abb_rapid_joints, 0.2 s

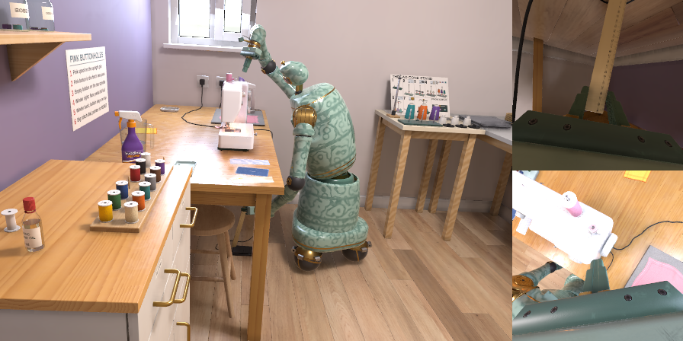R joints 157 8 -64 71 -119 133 -22, 535 23 1094, 26 33 -91, 77 -64 -1, 0. L joints 29 18 -52 58 1 32 -12, 482 65 295, 66 -67 -33, 74 66 15, 33. Torso joints 24. Base. Camera 228 2175 1278, 9 -94 -33, -99 -12 6
T_ROB_R: MoveAbsJ [157.2,8.4,-63.8,71.5,-118.9,133.3,-21.9], vmax, fine, tool0;
T_ROB_R: g_MoveTo 0.0;
T_ROB_L: MoveAbsJ [28.5,18.4,-52.1,57.7,0.9,31.5,-12.3], vmax, fine, tool0;
T_ROB_L: g_MoveTo 32.8;
Set_torso [23.9];
Set_base [0.0,0.0,0.0];

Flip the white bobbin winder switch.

T_ROB_R: MoveAbsJ [157.2,8.4,-63.8,71.3,-118.9,133.3,-22.0], vmax, fine, tool0;
T_ROB_L: MoveAbsJ [28.7,18.5,-52.4,57.6,1.2,30.3,-11.6], vmax, fine, tool0;
T_ROB_L: g_MoveTo 0.2;
